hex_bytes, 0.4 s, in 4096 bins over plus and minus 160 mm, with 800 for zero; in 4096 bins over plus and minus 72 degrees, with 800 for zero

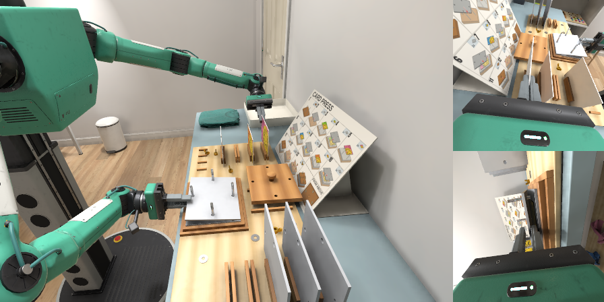R -156 501 551, 99 9 5, -9 100 -1, 13. L 124 412 933, 4 51 -86, -100 0 -4, 1. Base. Camera 1360, -4 51 86, 100 7 0

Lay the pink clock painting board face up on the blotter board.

7FA714680800800800BA4C6782A8A97DE8027C3FF9800800800
